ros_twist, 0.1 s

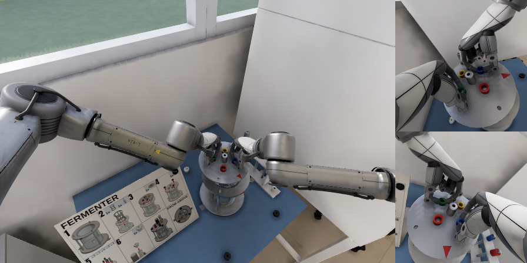R 544 -179 1021, -4 19 -98, 98 20 0, 7, tips 17 35 122, 19 66 124, 7 48 68, -11 46 60. L 563 -99 1021, -11 -14 -98, -79 61 0, 6, tips 17 -35 122, 19 -67 123, 7 -48 68, -11 -47 60. Base. Head -4 46. Camera 138 -9 1621, 69 -5 -72, -7 -100 0

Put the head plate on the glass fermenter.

right_twist: {linear: {x: -0.033, y: -0.021, z: -0.059}, angular: {x: 0.00, y: 0.00, z: 0.00}}
right_gripper: {position: 0.000}
right_thumb: {thumb_x: 0.000, thumb_y: 0.000, thumb_z: 0.000}
right_index: {index_x: 0.000, index_y: 0.000, index_z: 0.000}
right_middle: {middle_x: 0.000, middle_y: 0.000, middle_z: 0.000}
right_ring: {ring_x: 0.000, ring_y: 0.000, ring_z: 0.000}
left_twist: {linear: {x: -0.026, y: -0.013, z: -0.056}, angular: {x: 0.00, y: 0.00, z: 0.00}}
left_gripper: {position: 0.000}
left_thumb: {thumb_x: 0.000, thumb_y: 0.000, thumb_z: 0.000}
left_index: {index_x: 0.000, index_y: 0.000, index_z: 0.000}
left_middle: {middle_x: 0.000, middle_y: 0.000, middle_z: 0.000}
left_ring: {ring_x: 0.000, ring_y: 0.000, ring_z: 0.000}
cmd_vel: {linear: {x: 0.000, y: 0.000}, angular: {z: 0.00}}
head: {pan: 0.00, tilt: 0.00}
